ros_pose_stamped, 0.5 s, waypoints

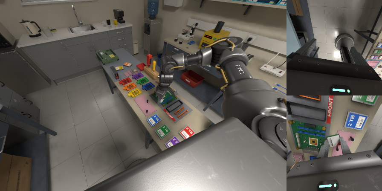R 474 -318 143, 0 0 -100, -57 82 0, 35. L 479 417 437, 0 0 -100, 0 -100 0, 110. Base. Camera 123 -28 706, 59 -25 -77, -39 -92 0
right_pose: {position: {x: 0.4739, y: -0.3182, z: 0.1435}, orientation: {x: 0.299, y: -0.954, z: 0.001, w: 0.001}}
right_gripper: {position: 0.0351}
left_pose: {position: {x: 0.4787, y: 0.4169, z: 0.4365}, orientation: {x: 1.000, y: 0.000, z: -0.001, w: 0.001}}
left_gripper: {position: 0.1100}
base: {forward: 0.0000, left: 0.0000, turn_left: 0.000}

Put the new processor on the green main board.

right_pose: {position: {x: 0.5634, y: -0.3904, z: 0.0855}, orientation: {x: 0.135, y: -0.991, z: 0.001, w: -0.002}}
right_gripper: {position: 0.0312}
left_pose: {position: {x: 0.4773, y: 0.4157, z: 0.4376}, orientation: {x: 1.000, y: 0.000, z: 0.000, w: 0.000}}
